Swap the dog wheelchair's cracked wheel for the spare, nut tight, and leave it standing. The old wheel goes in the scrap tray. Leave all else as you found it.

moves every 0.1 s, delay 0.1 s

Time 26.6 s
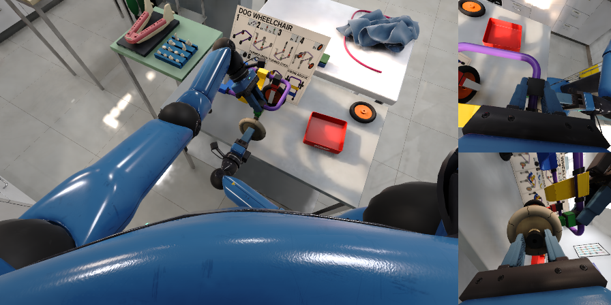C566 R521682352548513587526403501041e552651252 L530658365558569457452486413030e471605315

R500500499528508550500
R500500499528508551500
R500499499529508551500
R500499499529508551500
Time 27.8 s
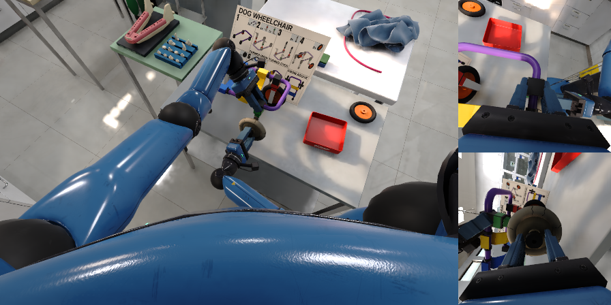C566 R522682352548513587514596478041e552651252 L530658365558569457452486413030e471605315

R500499499528508551500
R500499499529508551500
R500500499529508551500
R500500499528508551500
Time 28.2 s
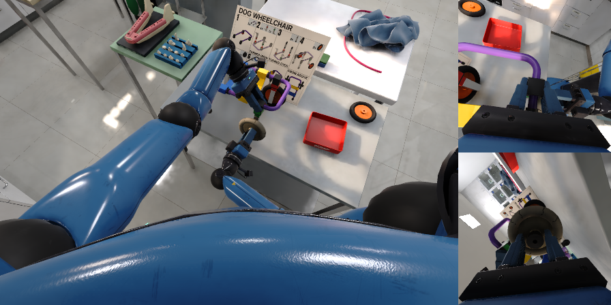C566 R522682352548513587441578521041e552651252 L530658365558569457452486413030e471605315

R499499500528508551500
R500499500526508548460
R500500499518505532500
R500500499507502511500
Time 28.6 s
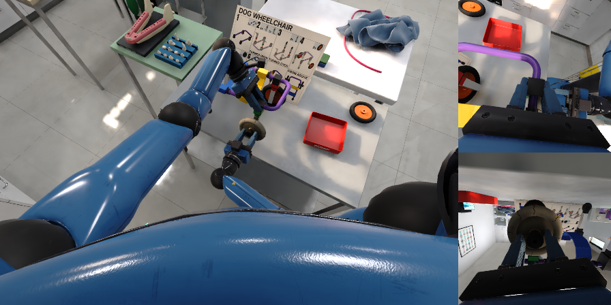C566 R522682352548514586413518546041e552651252 L530658365558569457452486413030e471605315

R500499499491497483500
R500499499478494460500
R500499499472492451500
R500499499471492449500
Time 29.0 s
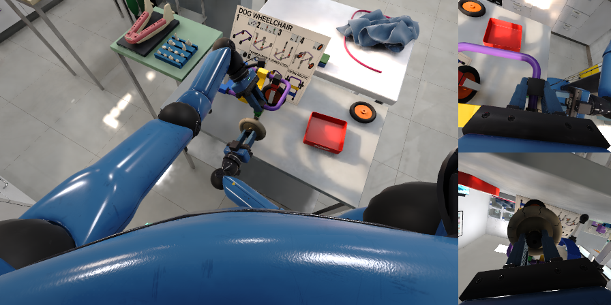C566 R521682352548513587423554534030e552651252 L530658365558569457452486413030e471605315

R500499500472492449500
R500499500472492449500
R499499499472492449500
R499499499472492449500
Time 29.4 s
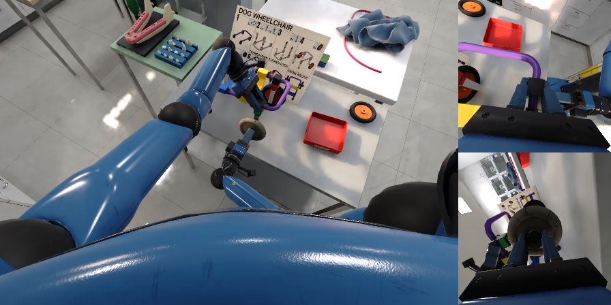C566 R522682352548514586485599493030e552651252 L530658365558569457452486413030e471605315

R500500500472492449500
R500500499472492449500
R500500499471492449500
R500500499471492449500
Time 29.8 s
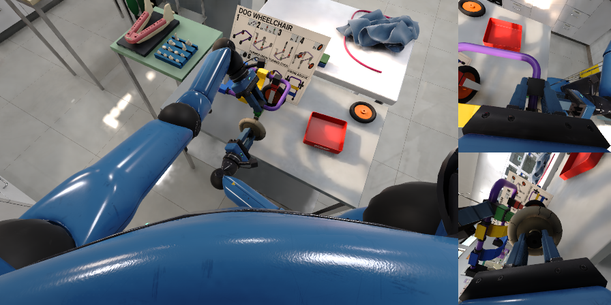C566 R521682352548513586558569457030e552651252 L530658365558569457452486413030e471606315

R500500499471492449500
R500500499471492449500
R500500499471492449500
R500500499471492449500
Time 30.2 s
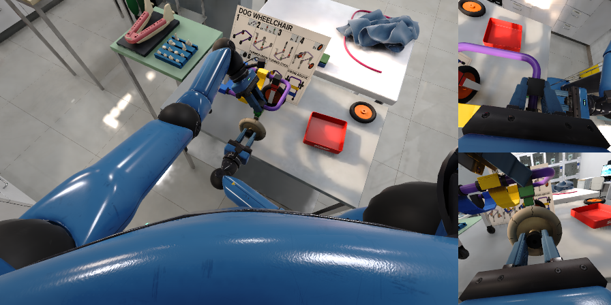C566 R521681352548513587586476455030e552651252 L530658365558569457452486413030e471606315

R500500499471492449500
R500500499471492449500
R500500498472492449500
R500500498473492452510
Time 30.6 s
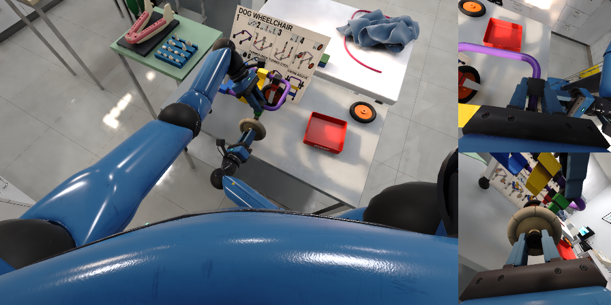C566 R521682352548513587542410490030e552651252 L530658365558569457452486413030e471606315

R501499499482495468500
R501499499494499489500
R500499498509503516500
R500499499522506539500
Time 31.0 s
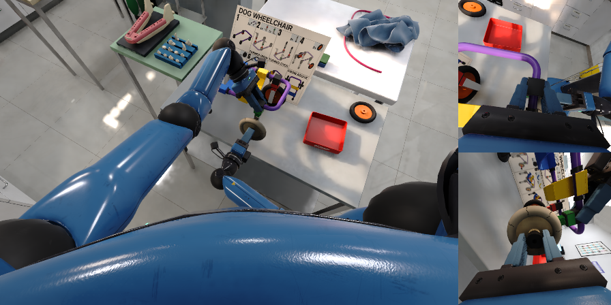C566 R521682352548513587526403500040e552651252 L530658365558569457452486413030e471605315

R500499500527508549500
R500500499528508550500
R499499499528508550500
R499499499528508550500
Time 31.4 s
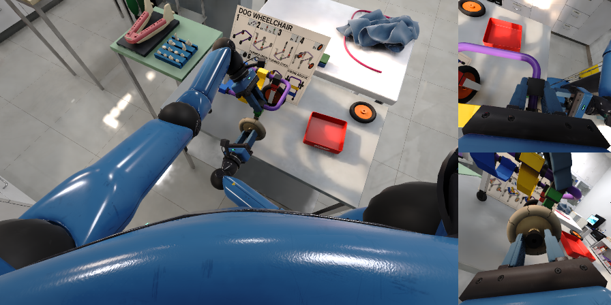C566 R521682352548514587581455462040e552651251 L530658365558569457452486413030e471605315

R500499500528508550500
R500500500528508550500
R500500499528508550500
R500499499528508551500
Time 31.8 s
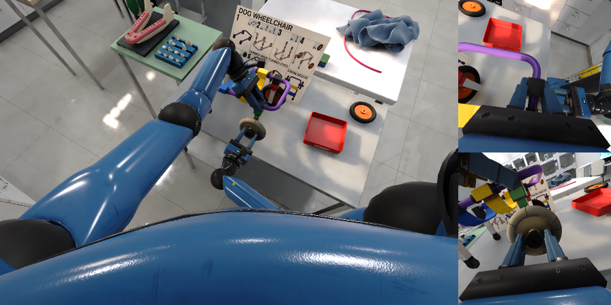C566 R521682352548513587578539451040e552651252 L530658365558569457452486413030e471605315

R500499499528508551500
R500499499528508550500
R500500499528509550500
R500500500528508550500
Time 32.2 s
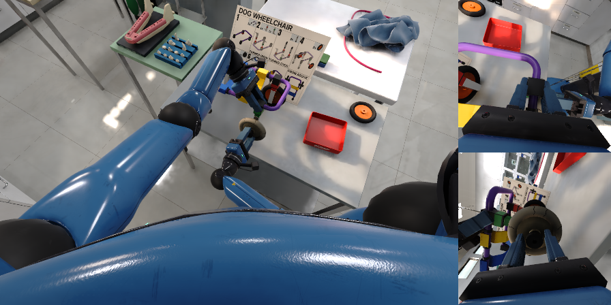C566 R521681352548513587527592471040e552651251 L530658365558569457452486413030e471605315

R499499500528508550500
R500499499528508551500
R500499499528508551500
R500500499528508550500
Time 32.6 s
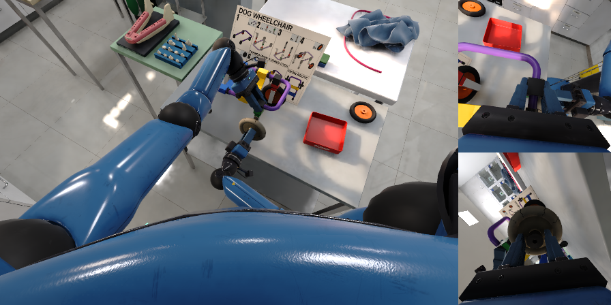C566 R521682352548514587452587513040e552651252 L530658365558569457452486413030e471605315

R500500500528508550500
R500499500528508550500
R500499499528508550500
R500499499528508550500
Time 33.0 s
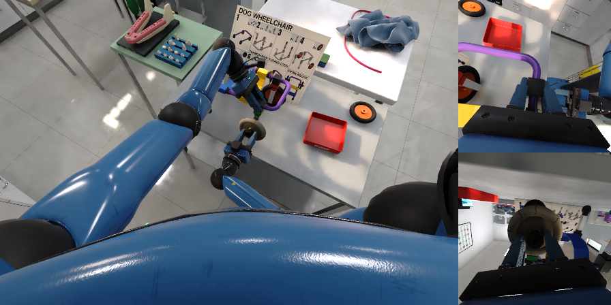C566 R521682352548513587412508548040e552651252 L530658365558569457452486413030e471605315

R500500499528508550500
R500500499528508550500
R499499500528508550500
R499499500527507548460
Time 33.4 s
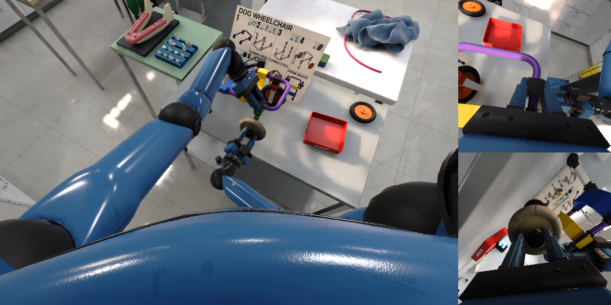C566 R521682352548513586437437545040e552651252 L530658365558569457452486413030e471605315

R500499499518505532500
R500500499508502514500
R500500499503501504500
R500500499501500501500
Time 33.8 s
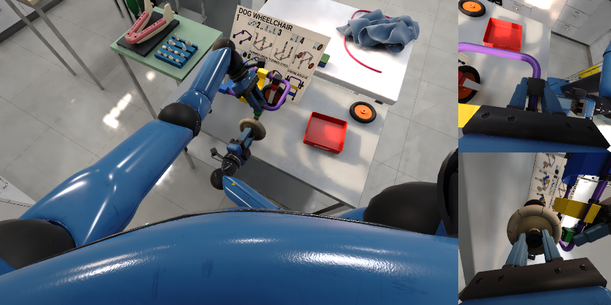C566 R521682352548513587470409530031e552651252 L530658365558569457452486413030e471606315

hold
hold
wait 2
R500499499488497479500
R500499499476493457500
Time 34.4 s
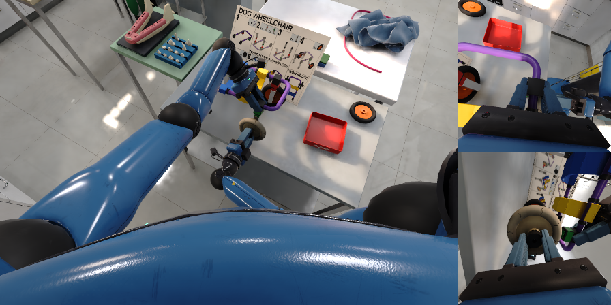C566 R521682352548513587467411532031e552651252 L530658365558569457452486413030e471606315

R500500499472492450500
R500500499472492450500
R500500499472492450500
R500500499472492450500
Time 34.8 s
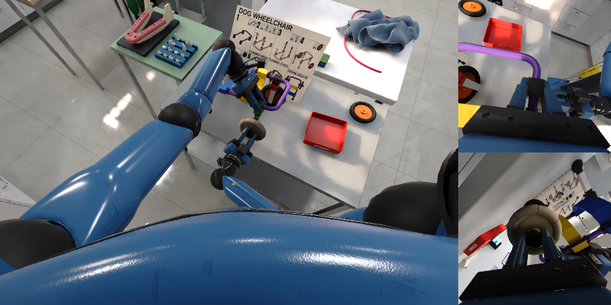C566 R521681352548513587417476550031e552651252 L530658365558569457452486413030e471606315

R500500499472492450500
R500500499471492449500
R500500499471493449500
R500500499472493450500
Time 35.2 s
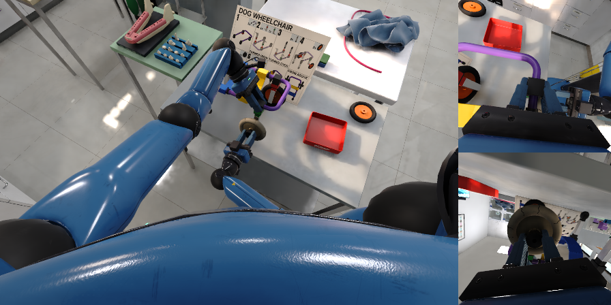C566 R521681352548513587426560532031e552651252 L530658365558569457452486413030e471606315

R500500499472492450500
R500499499472492449500
R500499499472493449500
R500499499472493450500
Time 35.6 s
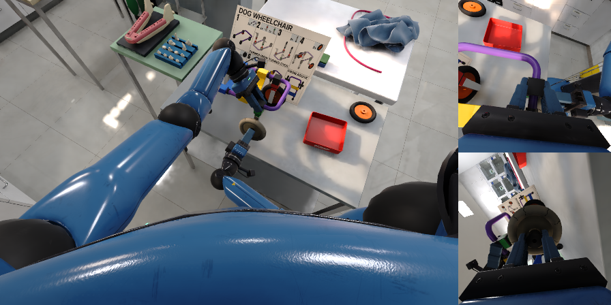C566 R521682352548513587490599490031e552651252 L530658365558569457452486413030e471606315

R500499498472492449500
R500499498472492449500
R501499499472493450500
R500499499472492449500
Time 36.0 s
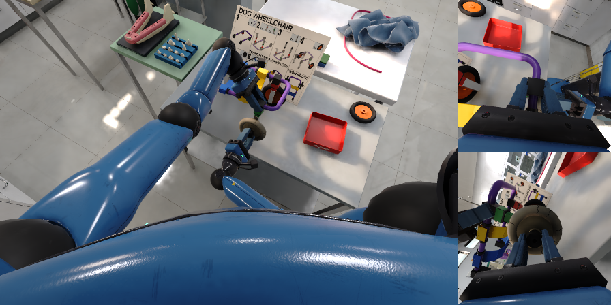C566 R521682352548514587561566456031e552651251 L530658365558569457452486413030e471605315

R500499499472492449500
R500499499472492450500
R500499499472492450500
R500499499473492449500
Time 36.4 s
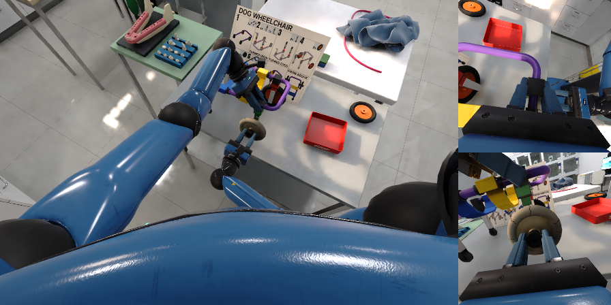C566 R521682352548514587588495452031e552651251 L530658365558569457452486413030e471605315

R500500499472492449500
R500500499472492450500
R500499500472492450500
R500499499474492453500
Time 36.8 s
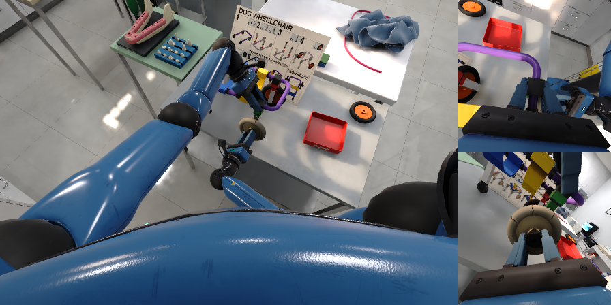C566 R521682352548514586549414486031e552651252 L530658365558569457452486413030e471606315

R498499498484495471500
R498499496
R499499497499500498500
hold
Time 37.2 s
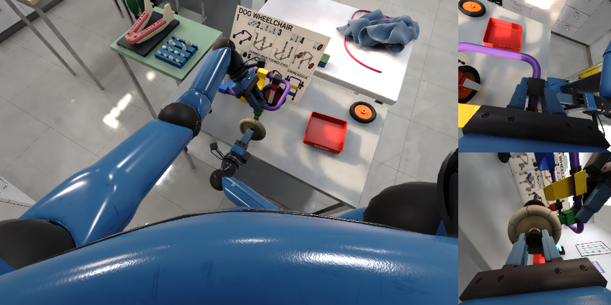C566 R521681351548513587516402506031e552651251 L530658365558569457452486413030e471606315

hold
R499500489499501505500
R501500481497502512500
R510503482498505525500
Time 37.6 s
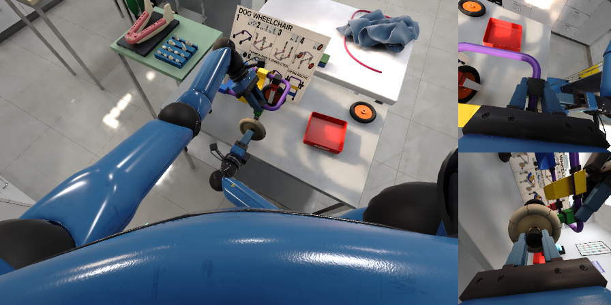C566 R521681349548515586518402507031e553651251 L530658365558569457452486413030e471605315

R519506488501510538500
R522508490501515544500
R521508490501518545500
R521507490500521543500
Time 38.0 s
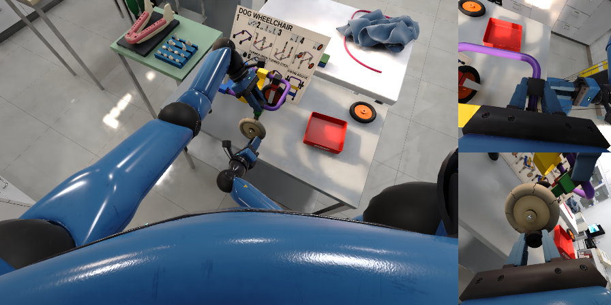C566 R528685342544545578571430500031e562650242 L530658365558569457452486413030e471605315

R521507490499524541500
R520507490498528539500
R520507491497530538500
R520507493495532535500
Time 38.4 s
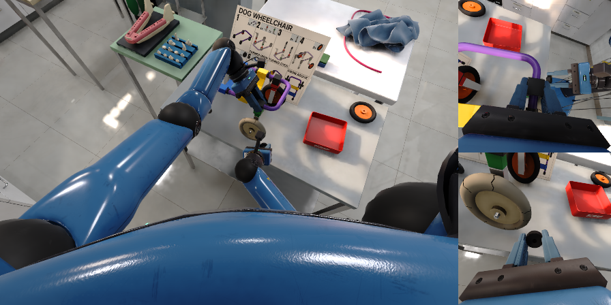C566 R538688338535571561593484466031e562649236 L530658365558569457452486413030e471605315

R520507496493535532500
R519506501492537530500
R518507505491538527500
R517507509489540524500
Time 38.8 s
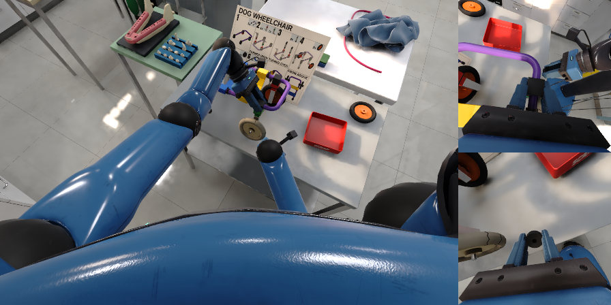C566 R545691337523589540567516427031e557650239 L530658365558569457452486413030e471605315

R515507512487541521500
R513507512487538517500
R512508511488533513500
R510512509490520509500
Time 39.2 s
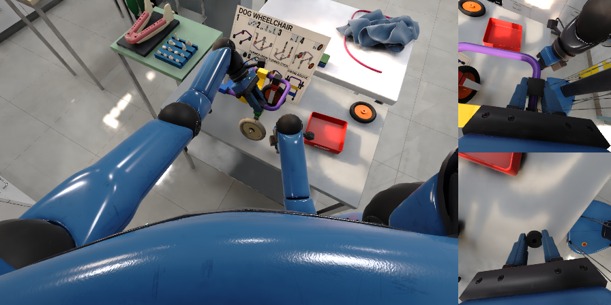C566 R553695343506599511501510401031e553650259 L530658365558569457452486413030e471606315

R507516507492507505500
R503518503496501502500
R501516501499500500517
R500510499500500500500
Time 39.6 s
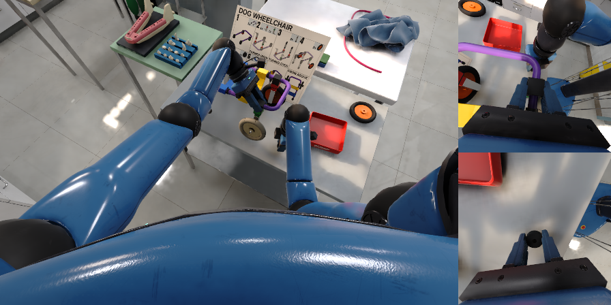C566 R555701346500600500489500401031e553650266 L530658365558569457452486413030e471606315

hold
R500500499
hold
hold
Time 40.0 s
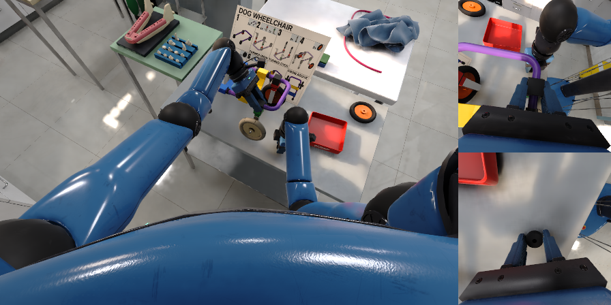C566 R555704346500600500489500401048e553650265 L530658365558569457452486413030e471605315

hold
hold
R498485499501500500500
R495472499503502501500
R487473497508515504500
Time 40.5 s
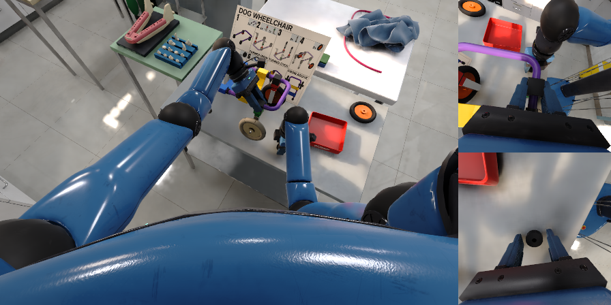C566 R555700345500600501488501401048e553650265 L530658365558569457452486413030e471605315

R480480496512529507500
R477487495513537510500
R477492496513541512500
R477494496512542515500
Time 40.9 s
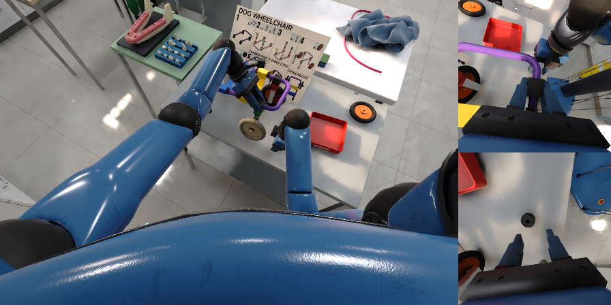C566 R548693344494598517453513413048e553651255 L530658365558569457452486413030e471606315

R477494496511541518500
R478494497510540521500
R478493498510540523500
R477492499509539525500
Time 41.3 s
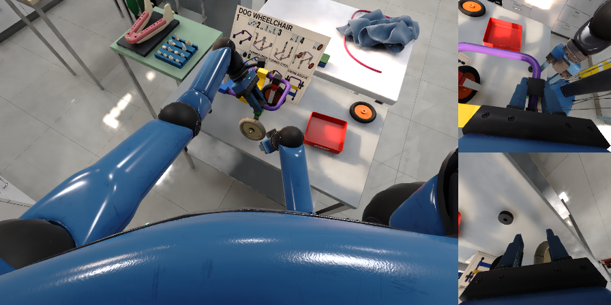C566 R537690343487590542405502467048e555650238 L530658365558569457452486413030e471605315

R476492501509537527500
R477492503508535530500
R478491504507533532500
R478491506506531532500
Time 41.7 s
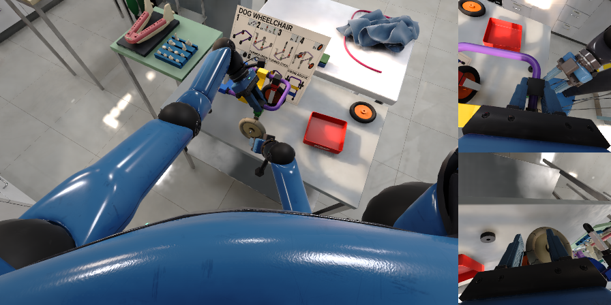C566 R528687344482578560406468514048e558649231 L530658365558569457452486413030e471605315

R480491507506528531500
R485493510506519525500
R491495513506510516500
R499497516504505508500
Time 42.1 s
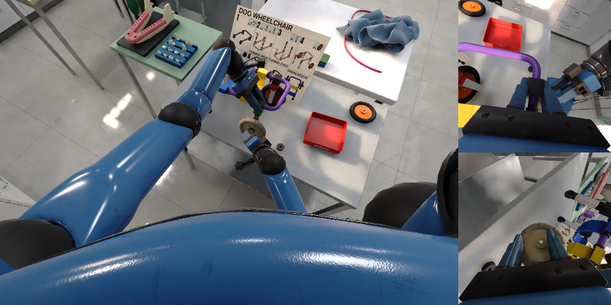C566 R519683348477562575443429541048e561648229 L530658365558569457452486413030e471605315

R505500515502501502460
R505501509501500500460
R501500502500500500460
R500499499500500500460
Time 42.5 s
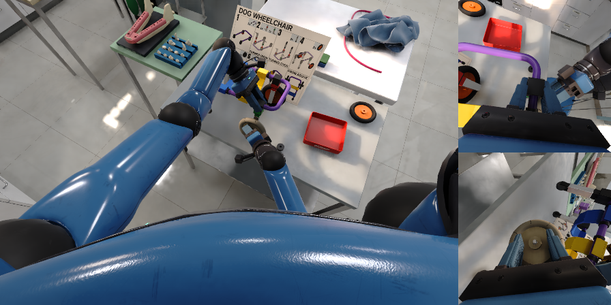C566 R520683353477559578447425541045e559648232 L530658365558569457452486413030e471605315

R500499499500500500469
hold
hold
R499500500
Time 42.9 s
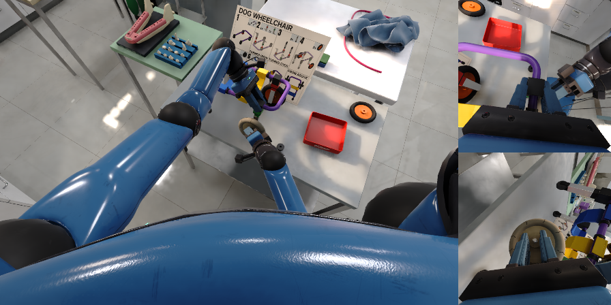C566 R520683353477559578447425541023e559648231 L530658365558569457452486413030e471605315

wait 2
R493498489
R488496478
R491495472
R501495472
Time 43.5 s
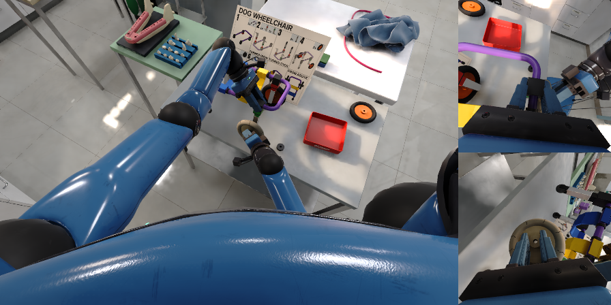C566 R517682347477559578447425541023e564647227 L530658365558569457452486413030e471605315

R524494473
R544492477498502501500
R554492491491513511500
R556494507485524522500
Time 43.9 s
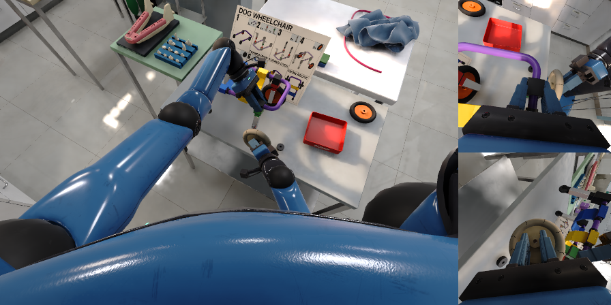C566 R527680337477560577448426542023e563643216 L530658365558569457452486413030e471605315

R555496517483530527500
R555498521482534528500
R556499522484536528500
R557501522488538528500
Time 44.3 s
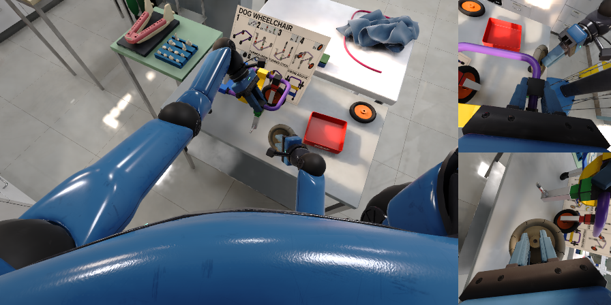C566 R554678344484572568510433573023e548648229 L530658365558569457452486413030e471605315

R557503522492540527500
R557504522495541526500
R557506522500542525500
R556508522504542525500
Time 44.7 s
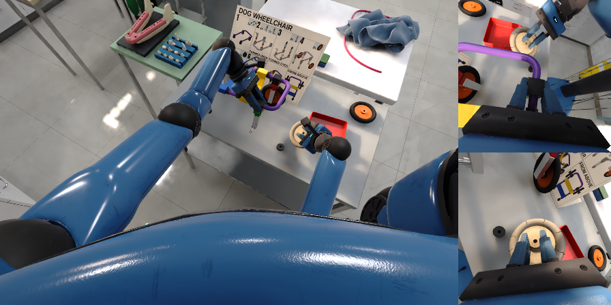C566 R578680354494574567573458553023e549650244 L530658365558569457452486413030e471606315

R555509522507541526500
R553508522509538525500
R543507517509531520500
R531505512507522515500
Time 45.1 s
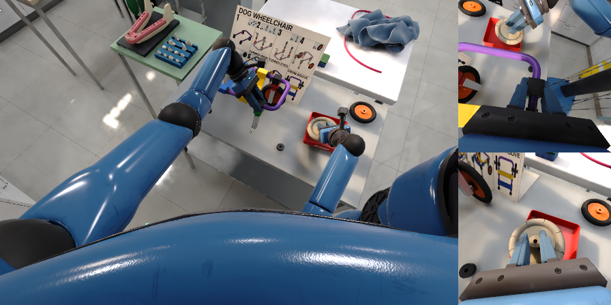C566 R601684363508567574599489499023e554651253 L530658365558569457452486413030e471606315

R516501506504512508500
R505499502
hold
hold
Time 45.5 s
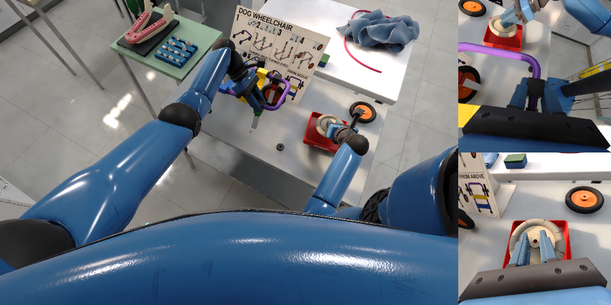C566 R607685366513564575599500483023e555651254 L530658365558569457452486413030e471606315

R499508498501500500500
R499517496
R499520496501500500500
R499518497
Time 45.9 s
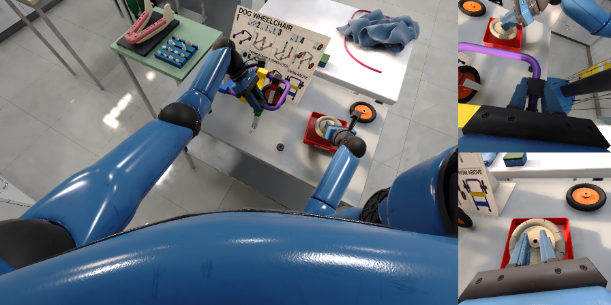C566 R607690365513564576599500483023e555651253 L530658365558569457452486413030e471606315

R499516498
R500513499501500500523
R500508499
hold
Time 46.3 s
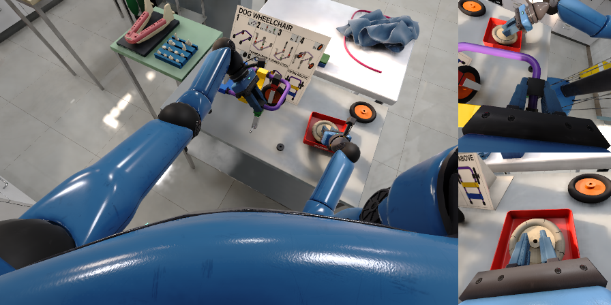C566 R607697364513563577599500483023e555651253 L530658365558569457452486413030e471606315

hold
hold
hold
hold
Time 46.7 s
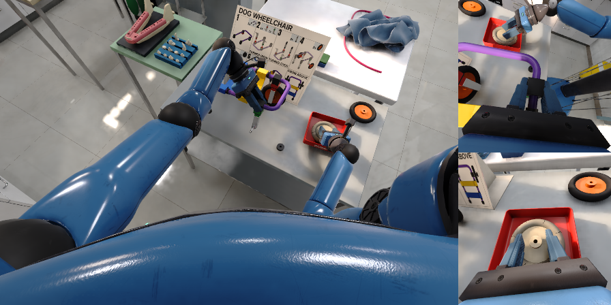C566 R607697364513563577599500483046e555651253 L530658365558569457452486413030e471605315

hold
R501485500
R505473503500501500500
R522475513500503500500
R541484523501504499500
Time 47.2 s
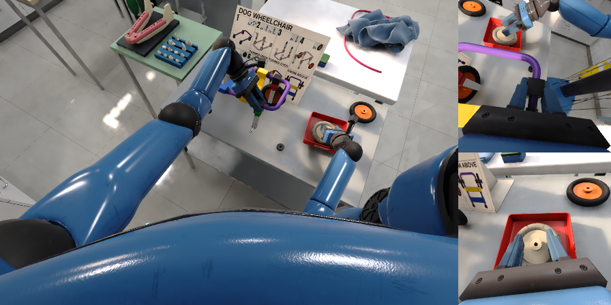C566 R609690366514563577598500482046e557651256 L530658365558569457452486413030e471605315

R552492529502505499500
R554498530502506500500
R555499530502506500500
R554499529502506499500
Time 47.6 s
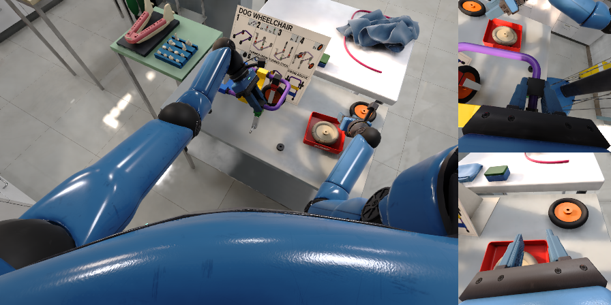C566 R631687379520561577597500475046e571646273 L530658365558569457453486413030e470606315

R552499528502506499500
R549499526502506499503
R538499520502505499500
R525499513501503499500
